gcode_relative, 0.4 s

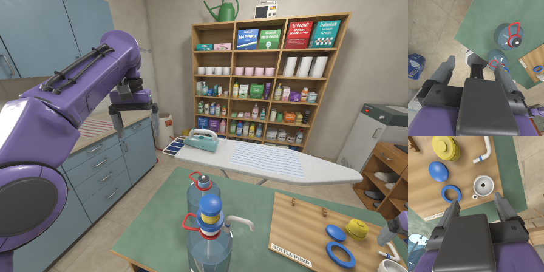R 309 -621 146, 5 -4 -100, -71 -70 -1, 82. L 574 132 449, 0 0 -100, 0 -100 0, 94. Base. Camera 141 -12 639, 89 -11 -44, -12 -99 0

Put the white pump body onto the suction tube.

T1 G91 G1 X-5.4 Y-7.3 Z-25.9 A1.2 B0.9 C-2.6 S82.2
